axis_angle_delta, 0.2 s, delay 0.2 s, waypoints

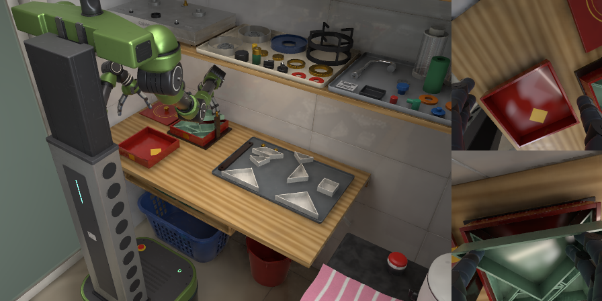R 660 50 91, 0 0 -100, -11 -99 0, 111, tips 0 -65 147, 12 68 147, -12 59 149. L 362 256 177, 0 0 -100, 81 -58 0, 126, tips 0 75 145, 12 -74 147, -12 -74 147. Base. Camera -796 -1097 1183, 66 47 -59, 57 -82 -1

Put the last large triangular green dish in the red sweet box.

right position: 0.7 -0.1 -0.8; rotation: -0.05 0.92 0.39 0.1; gripper: 12.6; thumb: 0.0 -3.5 -1.8; index: 0.0 0.9 -0.3; middle: 0.0 4.9 -2.6
left position: 0.0 0.0 -0.1; rotation: -0.40 0.11 -0.91 0.2
base: 0.0 0.0 0.0
